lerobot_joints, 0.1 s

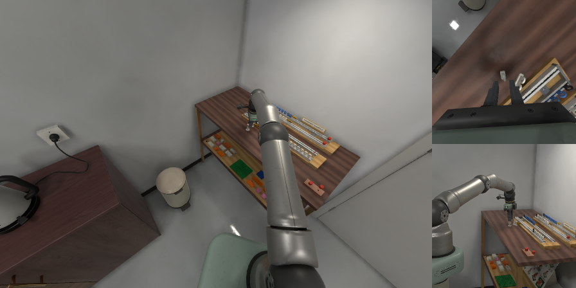R joints -13 72 -3 34 3 65 87, 786 161 881, 14 3 -99, 96 24 15, 22. Torso joints 535. Base. Camera 8 171 1544, 63 18 -75, 27 -96 0
{"j1.pos": -13.1, "j2.pos": 72.3, "j3.pos": -3.2, "j4.pos": 33.9, "j5.pos": 3.4, "j6.pos": 65.3, "j7.pos": 87.1, "grip.pos": 20, "t1.pos": 535.3, "forward.pos": 0.0, "left.pos": 0.0, "turn_left.pos": 0.0}

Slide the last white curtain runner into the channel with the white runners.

{"j1.pos": -13.4, "j2.pos": 73.6, "j3.pos": -3.2, "j4.pos": 31.8, "j5.pos": 3.2, "j6.pos": 65.7, "j7.pos": 86.4, "grip.pos": 20, "t1.pos": 535.4, "forward.pos": 0.0, "left.pos": 0.0, "turn_left.pos": 0.0}
